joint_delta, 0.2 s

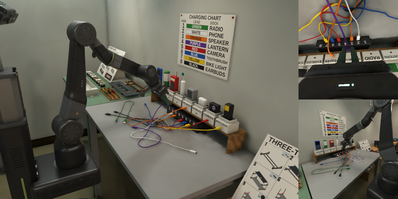R joints -8 21 96 -9 30 14, 599 -5 129, 56 0 -83, -1 100 0, 15. Torso joints 313. Base. Camera -68 -1038 610, 44 82 -36, 88 -47 1

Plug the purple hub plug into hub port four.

R500497497501506499485 T474 B500500500
